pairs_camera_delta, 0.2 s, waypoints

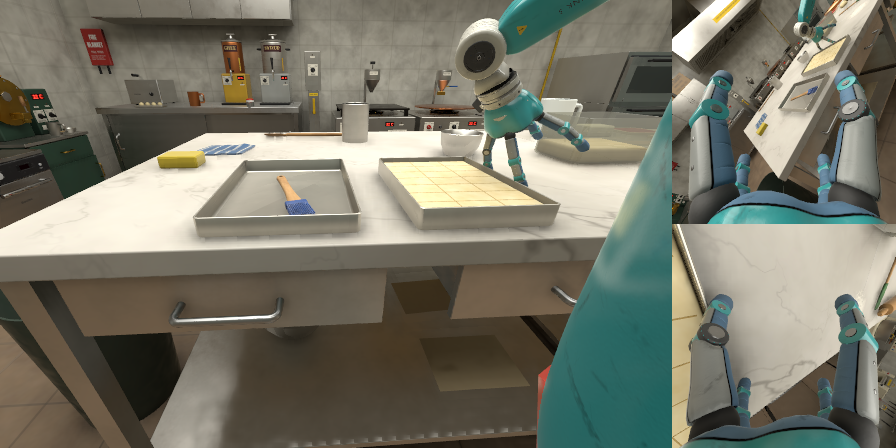R 352 -120 510, 62 68 39, 60 -9 -80, 126, tips 0 -73 123, 73 0 123, 0 73 123, -72 0 123. L -329 -50 7, 55 -31 77, 83 27 -49, 126, tips 0 73 123, 73 0 123, 0 -73 123, -73 0 123. Camera 185, 0 -89 -45

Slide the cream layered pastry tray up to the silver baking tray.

R: position x=-30 y=+3 z=+1 rotation rx=-0.1 ry=+0.0 rz=+0.3 thumb thumb_x=+0 thumb_y=-2 thumb_z=-1 index index_x=-1 index_y=+0 index_z=+0 middle middle_x=+0 middle_y=+0 middle_z=+0 ring ring_x=-6 ring_y=+0 ring_z=-3 | L: position x=+0 y=+0 z=+0
